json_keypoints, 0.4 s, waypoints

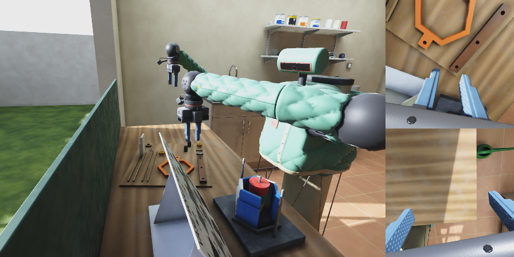R 569 -558 1174, 0 0 -100, 0 -100 0, 110. L 690 85 1046, 0 1 -100, -100 -5 0, 30. Camera 991 786 1344, -37 -87 -32, -92 38 3
{"right": {"points": [569.0, -558.1, 1294.3, 568.7, -493.2, 1174.2, 568.6, -623.2, 1174.3]}, "left": {"points": [690.8, 84.4, 1166.1, 665.3, 83.9, 1046.2, 715.3, 86.6, 1046.0]}}

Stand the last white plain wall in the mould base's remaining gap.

{"right": {"points": [568.7, -558.3, 1294.0, 568.6, -493.4, 1174.0, 568.5, -623.4, 1174.1]}, "left": {"points": [759.6, -42.2, 1151.4, 735.2, -38.3, 1031.3, 784.8, -45.6, 1031.5]}}
